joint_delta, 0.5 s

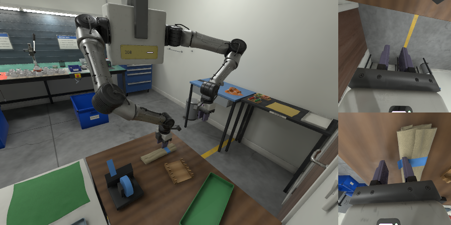R joints 54 2 -116 80 61 -62 -8, 311 59 31, -11 -2 -99, 98 18 -11, 36. L joints 83 56 -124 119 64 -59 -10, 379 280 209, 0 0 -100, -99 -14 0, 25. Torso joints 570. Base. Camera 938 -286 644, -75 45 -48, 47 88 8

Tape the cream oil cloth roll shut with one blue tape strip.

R518500490522488498527519 L501501500501501499500500 T499 B500500500
